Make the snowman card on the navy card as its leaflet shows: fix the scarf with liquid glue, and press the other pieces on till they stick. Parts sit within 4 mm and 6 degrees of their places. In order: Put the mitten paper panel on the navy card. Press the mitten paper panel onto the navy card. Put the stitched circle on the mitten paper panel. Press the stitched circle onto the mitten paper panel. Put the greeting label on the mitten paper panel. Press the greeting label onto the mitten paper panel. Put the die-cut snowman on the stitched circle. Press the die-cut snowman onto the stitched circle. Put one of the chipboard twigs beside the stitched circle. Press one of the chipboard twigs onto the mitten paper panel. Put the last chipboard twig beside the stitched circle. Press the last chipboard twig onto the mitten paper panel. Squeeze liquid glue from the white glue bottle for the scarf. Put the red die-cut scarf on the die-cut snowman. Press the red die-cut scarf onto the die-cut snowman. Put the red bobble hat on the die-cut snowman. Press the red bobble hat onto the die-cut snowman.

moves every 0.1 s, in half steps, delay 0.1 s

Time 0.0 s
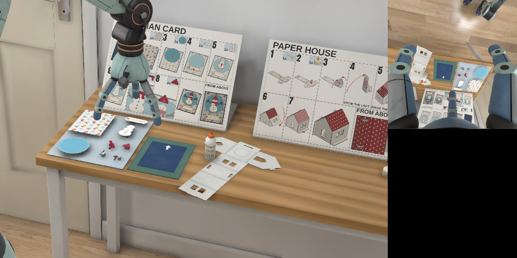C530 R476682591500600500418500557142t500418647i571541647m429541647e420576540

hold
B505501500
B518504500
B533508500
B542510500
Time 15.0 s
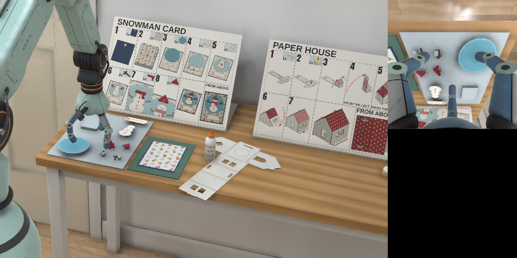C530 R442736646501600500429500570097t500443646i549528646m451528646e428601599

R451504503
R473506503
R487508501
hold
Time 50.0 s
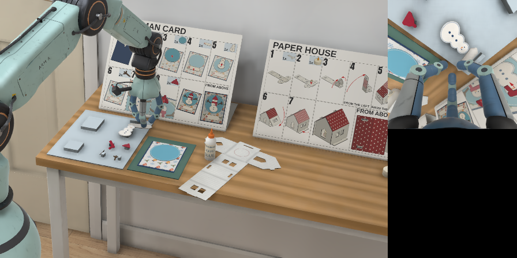C530 R479737674500600500508500600022t500481646i516509646m483509646e444628609

hold
hold
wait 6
R500498500t500488500i511506500m490506500
hold
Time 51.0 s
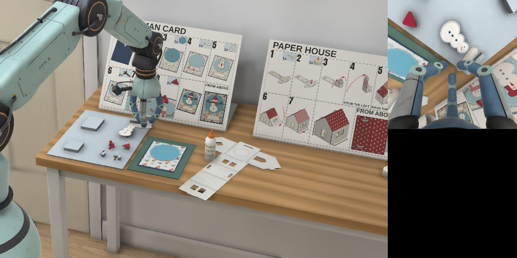C530 R479737674500600500508500600022t500481646i516509646m483509646e444629609

R500498500
R500498500m496503500
R500496500
hold
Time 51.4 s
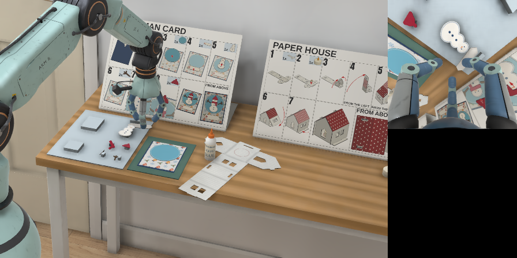C530 R479737674500600500508500600045t500469646i527515646m474515646e444628609

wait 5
Rt500497501i502501501m498501501
Rt500485504i513507504m487507504
Rt500470504i528516504m472516504
Rt500457500i537522500m462522500
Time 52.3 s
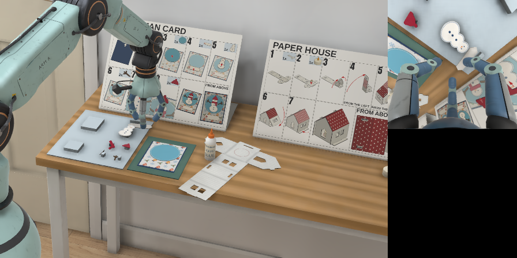C530 R479736674500600500508500600054t500464648i530517648m470517648e444628609

Rt500467497i532519496m468519496
Rt500479496
Rt500490497
hold
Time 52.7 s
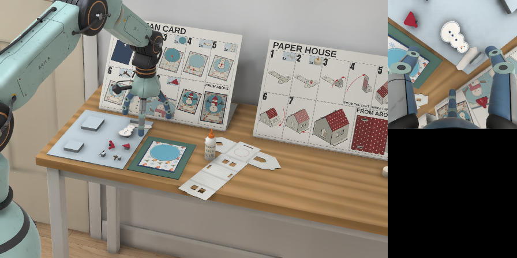C530 R479736674500600500508500600141t500422648i568539648m432540648e444628609

hold
Rt500501500
R503500501t500514500i489494500m510494500
R508502503t500513500
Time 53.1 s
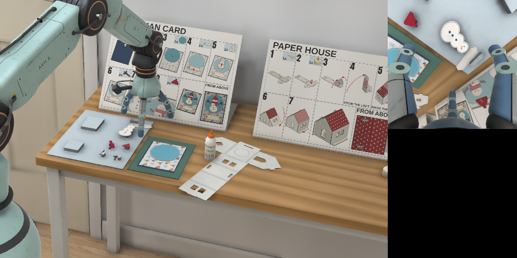C530 R479736674500600500508500600142t500417646i571541646m429541647e444628609

R512504504t500511500i490494500m509494500
R514504503500498500500t500507499i491495499m509495499
R514502503499496498500t500506500i490494500m509495500
R512502502499494498500t500505500i490494500m510495500
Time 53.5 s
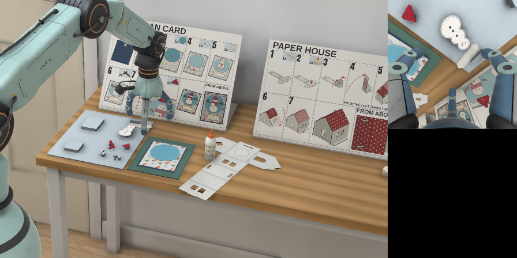C530 R482737675500600500508500600119t500432647i558534647m441534647e445630609

R512502504499492498500t500506500i489494500m510494500
R512504504499492498500t500507500i490494500m510494500
R512504504499492498500t500508500i490494500m510494500
R512504504499492498500t500508500i490494495m510494497
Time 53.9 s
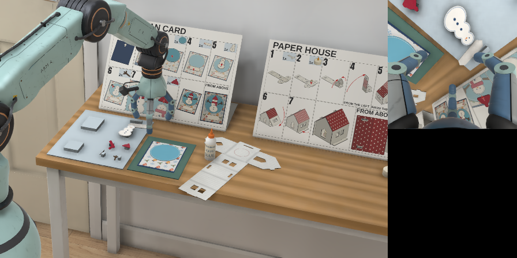C530 R484737676501600499502501600094t500440647i545526647m454527647e446633609

R512504504499492498500t500509500i490494492m510494493
R512502504500492500500t500509500i488493487m510494490
R512502504500492500500t500509499i496497494m510494489
R512504504501492497500t500512492i496498494m504498494
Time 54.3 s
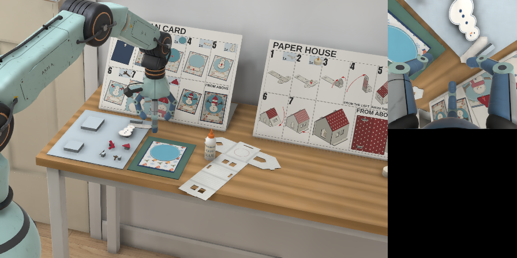C530 R487738676502600499496501600067t500451647i531518639m467519640e447636610

R512504504499492498500t500512489i498499497m503498496
R512502504499492498500t500512488
R512504504499492498500t500507498i497498498m504498497
R512504504499492498500t500498502i499500500m501500499
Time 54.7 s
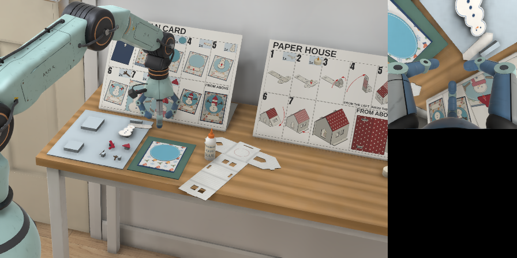C530 R490739677503600499490502599049t500466636i527516633m473516633e448638610

R512504504499492498500t500500499
R512506504499494498500t500500498i499499500m501499500
R512508504499494498500t500503498i497498498m503498499
R510506504499492498500t500502497i501500500m499500500
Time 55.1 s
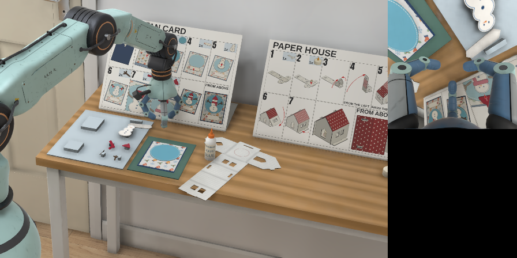C530 R493740678505600498484503599046t500467635i526515633m474515632e449642611

R510506502499492498500t500501498m498501501
R510510502501492497500
R507512501501492497500
R505512502499494498500
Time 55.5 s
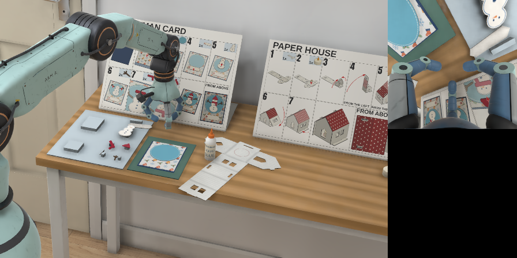C530 R495741679506600498479503598045t500469633i526515632m474515633e450645611

R503512501
R501512502500498500500
R500508500
hold
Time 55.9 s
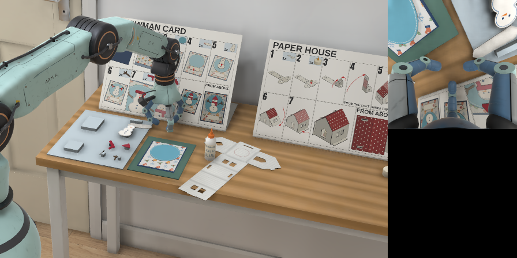C530 R496744679507600498475504597046t500469633i527515632m473515633e450648611

hold
hold
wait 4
R500508500502500504500
R499514498503500507500
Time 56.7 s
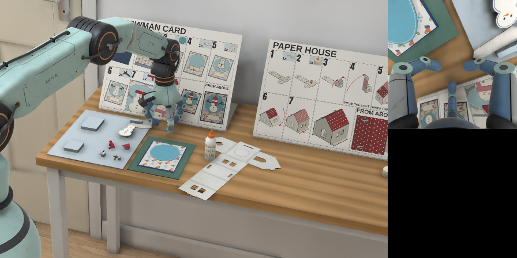C530 R496744679507600498475503597046t500469633i527515632m473515633e450648611

R501514497
R499512498
R497508499
R496504500
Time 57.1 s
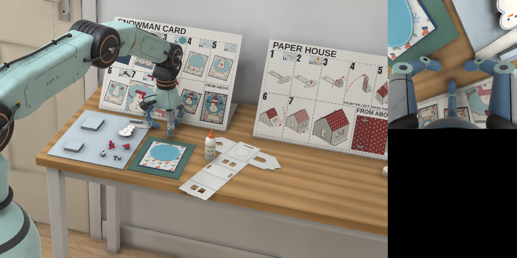C530 R496747678503600500475501597046t500469633i527515632m473515633e451650611

R494502500
R490500502
R487500501
R487500499
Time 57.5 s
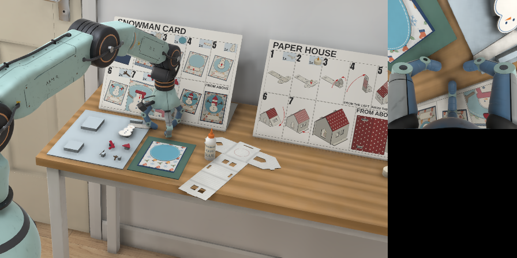C530 R494748678503600500475501597046t500469633i527515632m473515633e451649611

R486500497
R486500497
R484500498
R483500501
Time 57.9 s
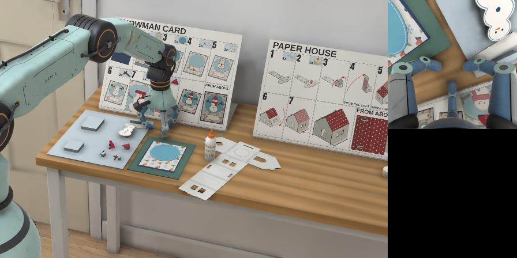C530 R491748678504600500475501597046t500469633i526515632m473515633e449646611

R483500501
R484500502i501501501
R484502504
R484502504
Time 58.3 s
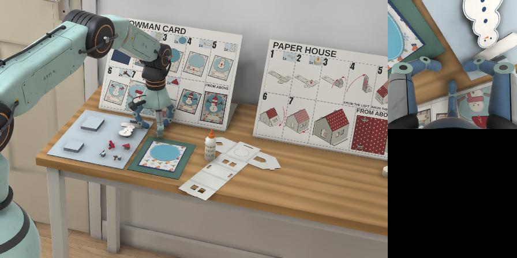C530 R487748678504600500475501597045t500469633i526515632m473515633e448643612

R486500503
R491500504i502501502
R494502502
hold
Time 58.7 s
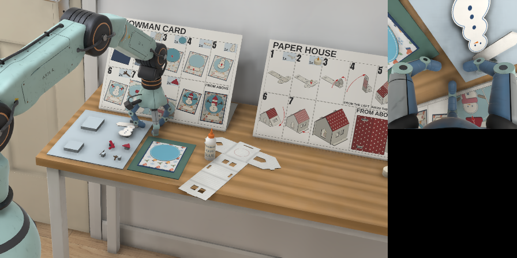C530 R485748679504600500475501597045t500469633i526515632m473515633e446643612

Ri503502502
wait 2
R495500498
R488500496i504502502
R486502497
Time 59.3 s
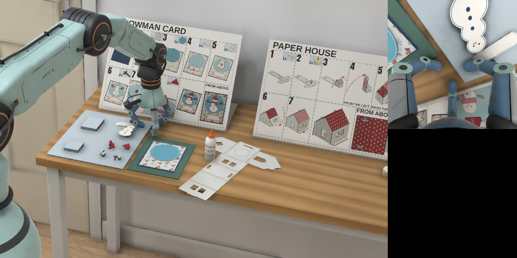C530 R484748679503600500475501597046t500469633i526515633m473515633e446642613

R487502499
R485502500i503501501
R486502502
R487502501
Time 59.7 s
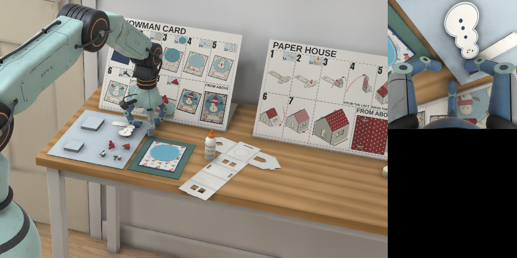C530 R481747679503600500475501597046t500469633i527516633m473515633e445640613

R490502502
R494502502
hold
hold
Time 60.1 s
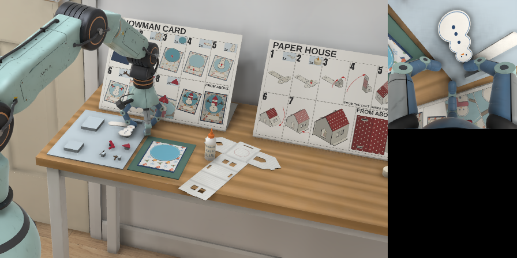C530 R479748679503600500475501597046t500469633i527515632m473515633e444639613

hold
Ri502502502
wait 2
R497500503
R497500508
R496502510
R495502509
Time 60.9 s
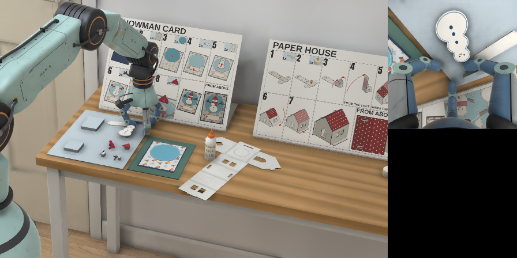C530 R478747680503600500475501597047t500469633i528516633m473515633e443640613

R492502508i501501501
R492502508
hold
hold
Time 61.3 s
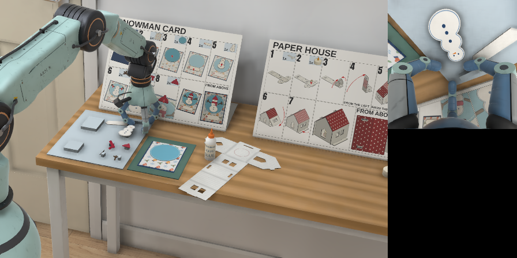C530 R477747682503600500475501597046t500469633i527516633m473515633e442641614

hold
Ri501501501
hold
hold
R500490500i498500499m501499499
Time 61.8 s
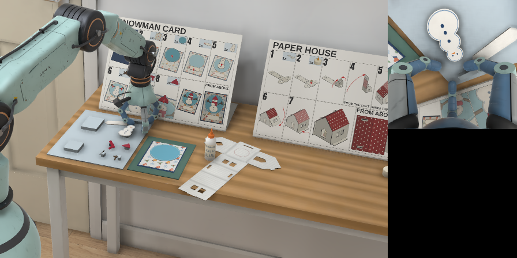C530 R477747682503600500475501597046t500469633i527516633m473515633e442641614

R496478502t500502499i495498498m504498498
R486466503500504500500i495497498
R474464506499510503500
R463476511499514503500t500498501i501500501m499500501
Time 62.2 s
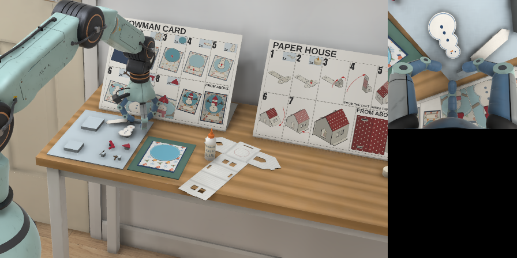C530 R475743682503600500476501597041t500470632i524514632m476514631e441637614

R454488515501518502500t500502500i501500501m500500501
R450496514502520504500t500502500
R449500512502520504500m500500501
R453502513501516502500
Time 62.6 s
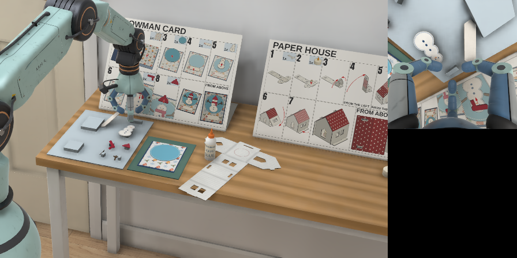C530 R466740685501600500489500599040t500471632i524514632m476514632e437634615

R460502512501512502500
R474504506501508502500
R488506503
R496504502
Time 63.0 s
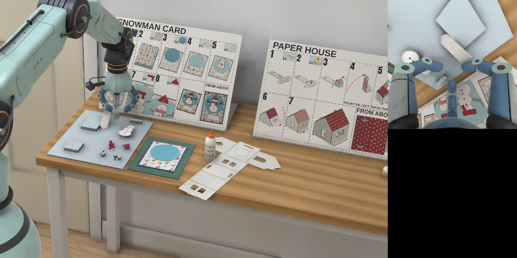C530 R457740687500600500499500600039t500472632i524514632m476514633e433634616

hold
hold
hold
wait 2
R500496496503500501500
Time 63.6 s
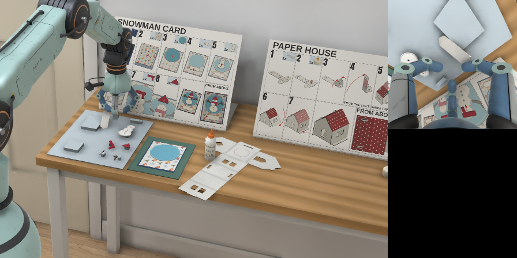C530 R457741688500600500499500600039t500472632i524514632m476514633e433634616

R500492494506500500500
R499488492511500500500
R500486489514500498500
R501482487517502499500
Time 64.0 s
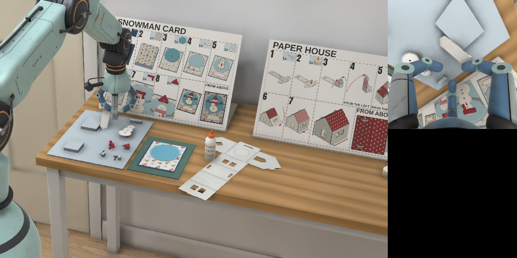C530 R457739687500600505499495600039t500472632i524514632m476514633e433629614

R499482483517500499500
R501482480517500499500
R498484479519500499500
R498486479519500499500
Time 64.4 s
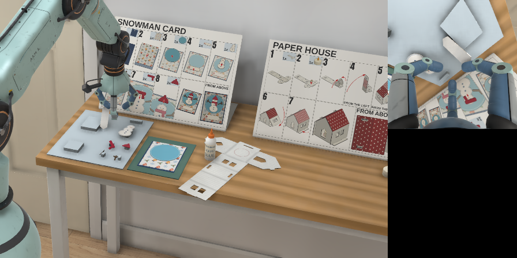C530 R457736683501598518500482598039t500472632i524514632m476514633e434618609

R497488477517500499500
R497490477518500501500
R500492478517500499500
R501494480513500499500
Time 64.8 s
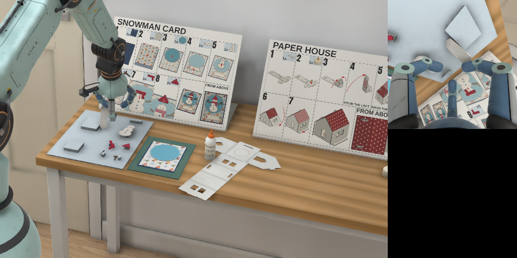C530 R456733679502595532500468595039t500472632i524514632m476514633e434610603

R500496485511500500500
hold
R501500497
hold
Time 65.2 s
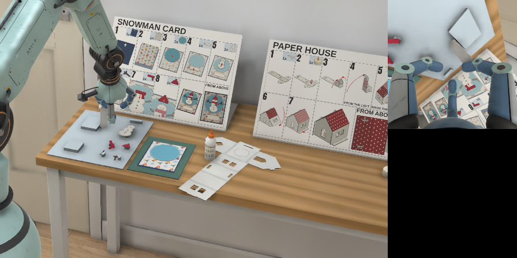C530 R456732676503592539499461592039t500472632i524514632m476514633e434606601

hold
hold
R500500496
R500498489
R498496484
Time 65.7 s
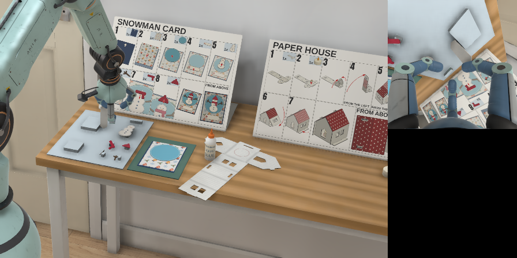C530 R456732676502592539499461592039t500472632i524514632m476514633e434606600

R499496481497500499500
R500498478
R499498477498500501500
R498500475496500502500
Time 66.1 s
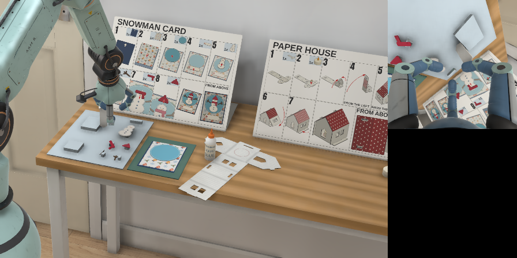C530 R456731671503592538499462592039t500472632i524514632m476514633e434604598

R498504475496500500500
R498506475494500500500
R499508472492500501500
R500510474491500499500
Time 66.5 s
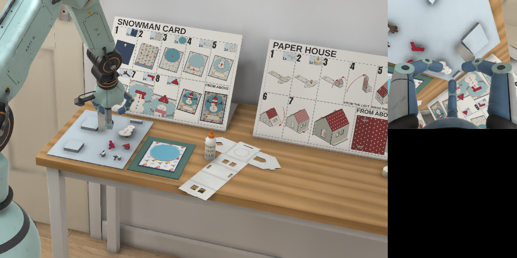C530 R455731666502594535499465594039t500472632i524514632m476514633e434602597

R498512475489500500500
R498514475487500501500
R500514478487500501500
R499512483487500501500
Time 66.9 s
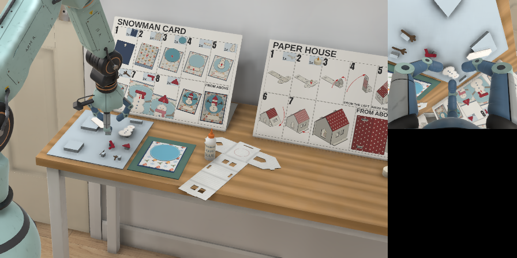C530 R455734660502596528500472596039t500472632i524514632m476514633e434602597

R500510489489500500500
R500506494
hold
hold
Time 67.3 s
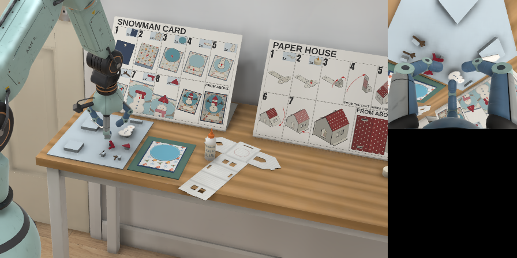C530 R455736657501598521500479598039t500472632i524514632m476514633e435603598

hold
hold
R495504509t500501500i499500500m501500500
R491506519
R484506535496498500500
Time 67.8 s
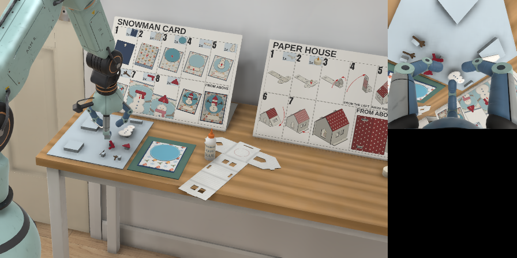C530 R454736658501598521500479598039t500472632i524514632m476514633e434604598

R478504546492494501500
R476500551489492500500
R475500554485490500500
R474500552482490499500
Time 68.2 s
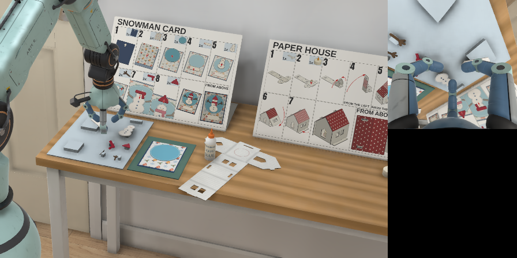C530 R450737667501599516496484599038t500473632i523514632m477514633e432609603

R476500551485490500500
R478502546487492501500
R482504540489492500500
R487504527
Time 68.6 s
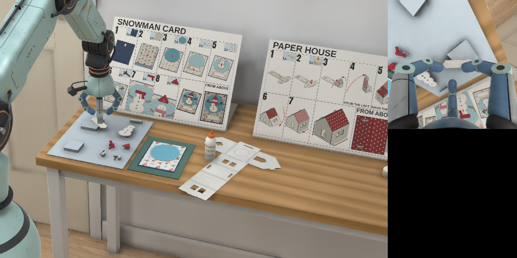C530 R445737677500600503489497599038t500473632i523514632m477514633e428618611

R493504514497498499500
R498502505
hold
hold
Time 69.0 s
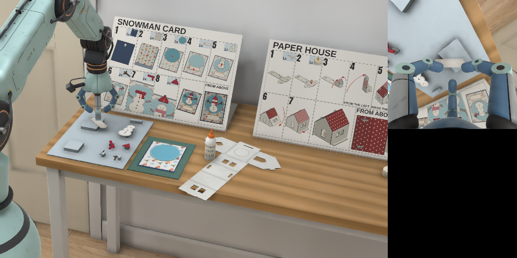C530 R443738681500600500486500599038t500473632i523514632m477514633e427623614

hold
hold
R495512498
R491526495
R493532494
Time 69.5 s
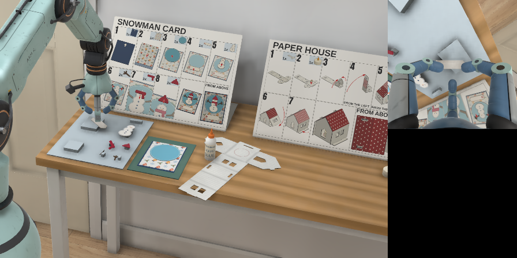C530 R443740681500600500486500599038t500473632i523514632m477514633e427623614

R497528497
R497520499
R500512500
R500506500
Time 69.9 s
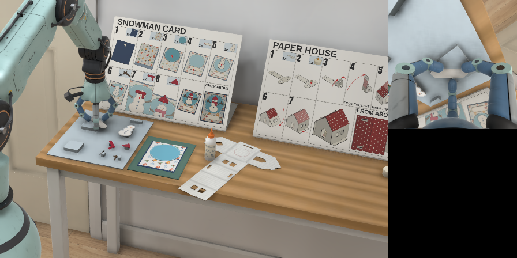C530 R442745680500600500486500599038t500473632i523514632m477514633e427626615

hold
Rt500504500i496498500m504497500
hold
hold
Rt500503501i497498501m504498501
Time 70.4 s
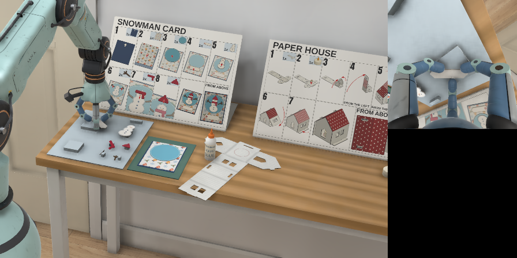C530 R442745680500600500486500599032t500476632i521512632m480512632e427627615

Ri497498501m500500501
Rt500503500i501500500
Rt500500499i499500499m502499499
Rt500500499i497499498m504498498
